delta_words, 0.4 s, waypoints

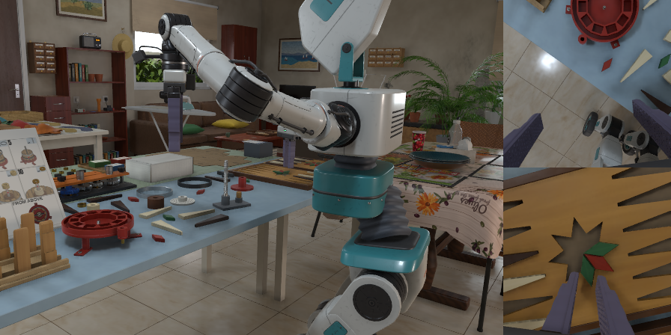R 171 374 1943, 0 100 0, -49 0 87, 25. L -174 156 1058, 0 100 0, -11 0 99, 128. Base. Camera 427, 1 20 98, 100 -3 0

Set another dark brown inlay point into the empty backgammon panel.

R up 33 tipaway 0 open 18 L right 0
